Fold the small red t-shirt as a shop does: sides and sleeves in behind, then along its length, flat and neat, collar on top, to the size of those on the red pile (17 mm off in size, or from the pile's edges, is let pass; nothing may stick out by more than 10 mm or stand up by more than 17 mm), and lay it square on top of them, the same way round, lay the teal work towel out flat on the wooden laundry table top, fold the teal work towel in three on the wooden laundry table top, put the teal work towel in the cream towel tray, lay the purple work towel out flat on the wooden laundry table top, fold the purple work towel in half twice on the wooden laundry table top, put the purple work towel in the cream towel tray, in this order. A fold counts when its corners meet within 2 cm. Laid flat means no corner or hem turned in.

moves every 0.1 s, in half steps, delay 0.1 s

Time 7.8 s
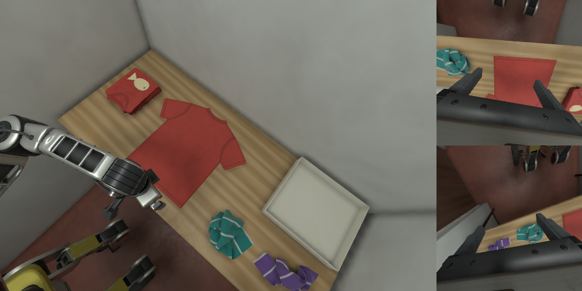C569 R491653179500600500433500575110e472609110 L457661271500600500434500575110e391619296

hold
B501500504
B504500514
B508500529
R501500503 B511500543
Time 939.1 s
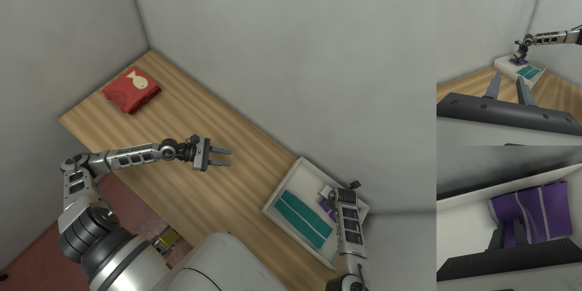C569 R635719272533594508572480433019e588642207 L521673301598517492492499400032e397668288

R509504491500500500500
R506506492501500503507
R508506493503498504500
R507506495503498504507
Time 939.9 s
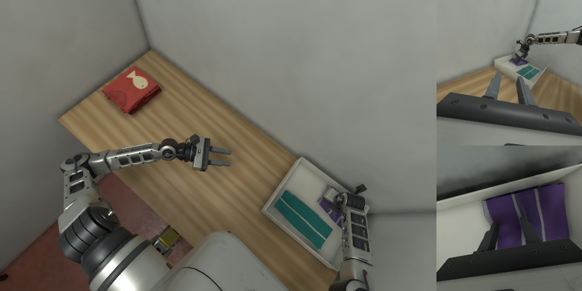C569 R638718270528595512574487434047e590642204 L521673301598517492492499400032e397668288

R505506496499498502500
hold
hold
R501506498498500499503
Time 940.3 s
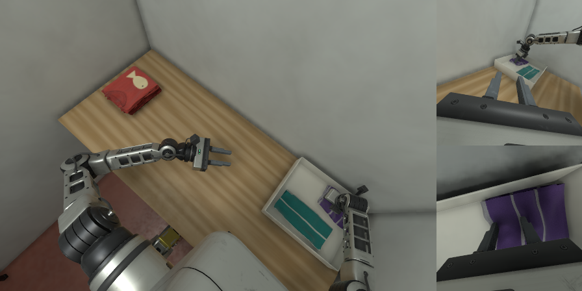C569 R639719269527595513574488434047e590642203 L521673301598517492492499400032e397668288

hold
R499506497500500500497
hold
hold
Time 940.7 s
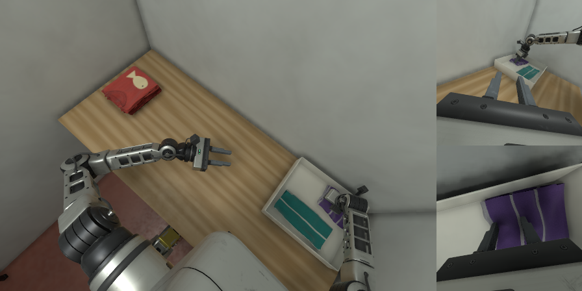C569 R639719269527595514574488434047e590642203 L521673301598517492492499400032e397668288

hold
R505506496
R506506492501500503512
R508506493
R505506494501498503507
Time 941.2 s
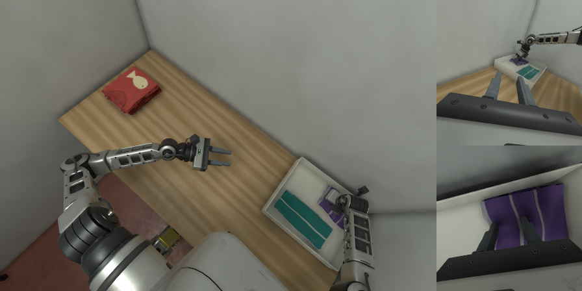C569 R639719269527595514574489434049e590642202 L521673301598517492492499400032e397668288

R506506492
R506506492500500500506
R508506493500500500500
R507506495499500502506
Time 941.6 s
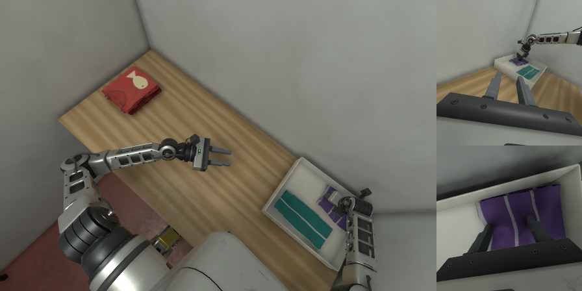C569 R641718267525596516575491434072e591643201 L521673301598517492492500400032e397668288

R505506494
R505506494500498500503
hold
R504506497498500499500
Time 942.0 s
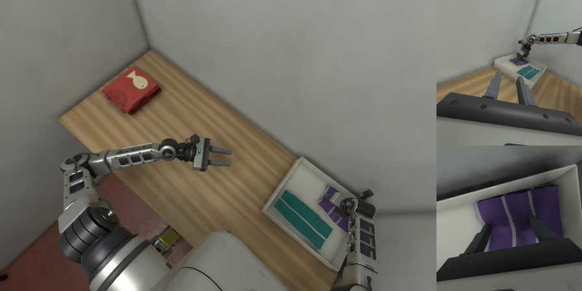C569 R642719267523596517575493435082e591643201 L521673301598517492492499400032e397668288

R501506498
hold
hold
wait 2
R504502497494502495500
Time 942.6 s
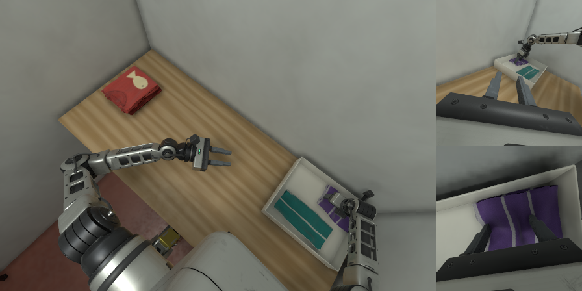C569 R642719266523596517575493435082e591643201 L521673301598517492492500400032e397668288

R504500497490504488500
R501498498488504485500
R500498500487504486500
R496500503489504487500
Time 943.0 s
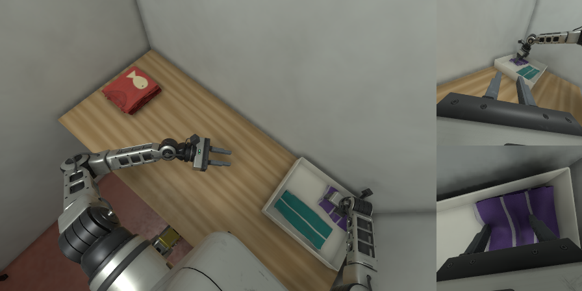C569 R642718266529595512573485434082e591642202 L521673301598517492492500400032e397668288

R495502504492504489494
R492504507493502492500
R491504509492502494494
R489506508493502492494
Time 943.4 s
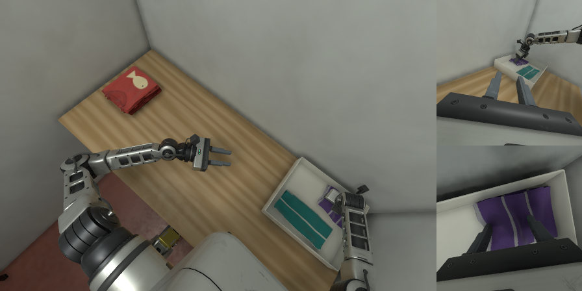C569 R641717267536593506571477433075e590641204 L521673301598517492492500400032e397668288

R489506508493504492494
R489508508494502495494
R490510506496502495494
R490510506496500498494
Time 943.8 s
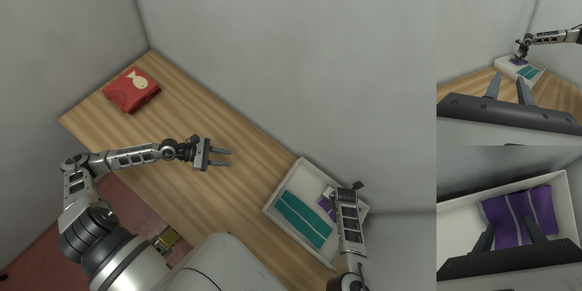C569 R639717269540592501568471433062e588641208 L521673301598517492492500400032e397668288

R489512508496500498494
R489512508498500499494
R490514506499500502494
R492514503503498506494
